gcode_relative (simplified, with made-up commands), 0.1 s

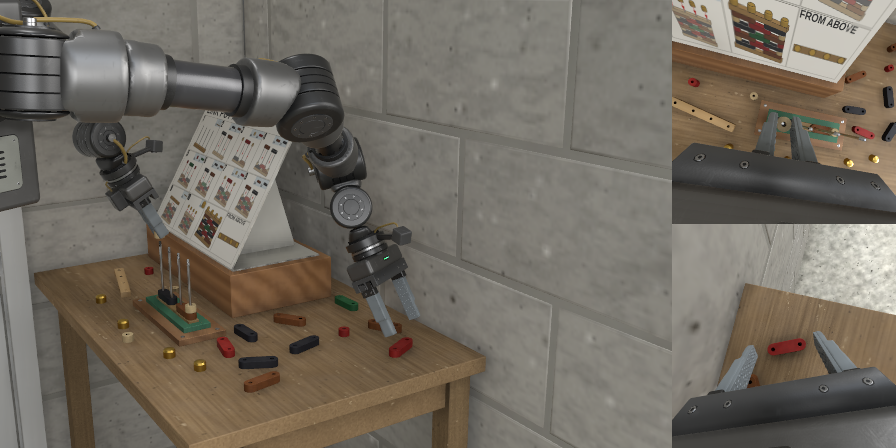R 591 -484 56, 1 -47 -88, -100 -3 0, 79. L 519 -2 162, 43 -20 -88, -42 -91 0, 19. Camera -582 -1118 589, 81 53 -26, 54 -84 -1

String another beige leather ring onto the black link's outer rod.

T2 G91 G1 X-0.4 Y0.3 Z-2.2 A0.0 B0.0 C0.0 S8.8
